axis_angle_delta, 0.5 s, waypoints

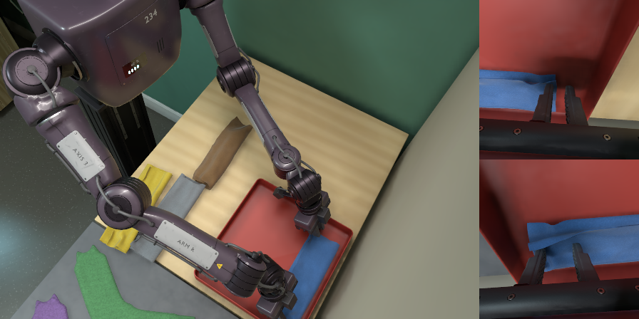R 707 -148 822, 37 5 -93, -14 99 0, 35. L 647 79 828, 37 5 -93, -14 99 0, 15. Base. Camera 722 -386 1957, -30 38 -88, 76 64 2

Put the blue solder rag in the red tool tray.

right position: -0.3 0.1 0.4; rotation: -0.52 -0.66 -0.54 0.3; gripper: 3.6
left position: -1.6 -0.6 1.5; rotation: 0.16 0.72 0.68 0.4
base: 0.0 0.0 0.0
